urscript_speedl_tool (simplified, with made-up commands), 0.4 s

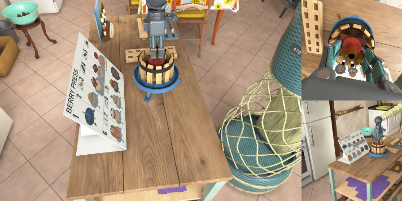R 16 518 707, 0 100 0, 5 0 -100, 68. Base. Camera 726, -1 77 64, 100 1 0

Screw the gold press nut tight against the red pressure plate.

speedl(in_tool([-0.001, 0.000, -0.001, -0.01, 0.01, -1.80]), a=5)
rq_move(191)
set_base([0.000, 0.000, 0.000])
